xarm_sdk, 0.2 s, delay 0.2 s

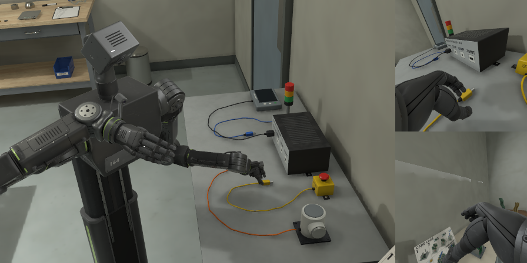R 453 -93 624, 52 66 -54, 85 -34 40, 81, tips 13 -10 103, 18 89 104, 3 90 105, -11 90 102, -24 88 86. L 249 511 58, 35 29 -89, 62 -79 -1, 30, tips 12 -18 105, 20 -60 105, 5 -60 106, -8 -34 55, -18 -33 50. Base. Camera 1172 -607 1224, -64 55 -54, 68 73 -6
right.set_servo_cartesian([452.6, -93.2, 623.7, 143.5, -48.0, 96.8])
right.set_gripper_position(850)
right.move_thumb(12.5, -10.4, 103.3)
right.move_index(17.8, 89.0, 104.3)
right.move_middle(3.3, 89.6, 105.3)
right.move_ring(-10.5, 89.9, 102.2)
right.move_little(-23.6, 87.9, 85.8)
left.set_servo_cartesian([248.7, 510.7, 58.0, -179.3, -26.8, 37.8])
left.set_gripper_position(316)
left.move_thumb(12.4, -17.8, 104.5)
left.move_index(20.3, -60.3, 105.5)
left.move_middle(5.2, -60.3, 105.8)
left.move_ring(-8.4, -34.0, 55.4)
left.move_little(-18.0, -32.7, 49.9)
base.move(0.0, 0.0, 0.0)

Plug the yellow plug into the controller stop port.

right.set_servo_cartesian([452.4, -93.1, 623.6, 143.3, -47.9, 96.9])
left.set_servo_cartesian([217.2, 524.4, 56.7, -180.0, -24.2, 52.1])
left.set_gripper_position(317)
left.move_thumb(12.7, -18.4, 104.6)
left.move_index(20.1, -59.5, 105.5)
left.move_ring(-8.5, -34.0, 55.0)
left.move_little(-17.9, -32.7, 49.9)
base.move(0.0, -0.1, 0.0)
